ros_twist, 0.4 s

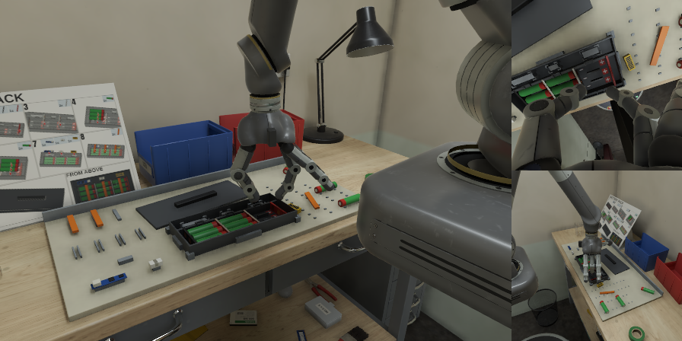R 456 35 87, -2 -4 -100, -50 -87 4, 33, tips 0 -30 176, 30 125 157, 0 26 178, -30 124 157. Base. Camera -79 515 436, 71 -59 -39, -64 -77 1

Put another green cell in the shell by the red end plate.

twist: {linear: {x: 0.025, y: -0.262, z: -0.005}, angular: {x: -0.03, y: 0.02, z: -1.41}}
gripper: {position: 0.010}
thumb: {thumb_x: 0.000, thumb_y: 0.016, thumb_z: -0.005}
index: {index_x: 0.000, index_y: -0.004, index_z: 0.003}
middle: {middle_x: 0.000, middle_y: -0.019, middle_z: -0.004}
ring: {ring_x: 0.000, ring_y: -0.002, ring_z: 0.004}
cmd_vel: {linear: {x: 0.000, y: 0.000}, angular: {z: 0.000}}
